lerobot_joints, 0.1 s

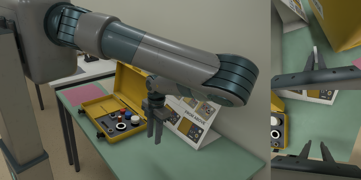R joints 66 76 -111 141 -131 68 -96, 298 -362 137, 0 0 -100, -18 -98 0, 41. L joints 58 26 -82 50 109 -69 -101, 645 150 41, -22 -53 -82, -92 39 0, 13. Torso joints 911. Base. Camera -258 -808 743, 62 63 -47, 71 -70 1
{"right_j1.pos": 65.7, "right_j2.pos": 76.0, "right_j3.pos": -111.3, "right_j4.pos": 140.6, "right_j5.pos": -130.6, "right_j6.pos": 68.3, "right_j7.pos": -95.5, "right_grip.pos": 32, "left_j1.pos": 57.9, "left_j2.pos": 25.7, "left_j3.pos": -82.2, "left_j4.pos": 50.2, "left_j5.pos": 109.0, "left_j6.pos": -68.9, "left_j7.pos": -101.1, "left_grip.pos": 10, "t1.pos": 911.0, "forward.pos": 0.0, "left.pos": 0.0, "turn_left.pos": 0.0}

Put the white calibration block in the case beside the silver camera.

{"right_j1.pos": 65.7, "right_j2.pos": 76.0, "right_j3.pos": -111.3, "right_j4.pos": 140.6, "right_j5.pos": -130.6, "right_j6.pos": 68.3, "right_j7.pos": -95.5, "right_grip.pos": 32, "left_j1.pos": 58.2, "left_j2.pos": 26.1, "left_j3.pos": -82.2, "left_j4.pos": 50.9, "left_j5.pos": 109.0, "left_j6.pos": -69.1, "left_j7.pos": -100.6, "left_grip.pos": 0, "t1.pos": 911.0, "forward.pos": 0.0, "left.pos": 0.0, "turn_left.pos": 0.0}
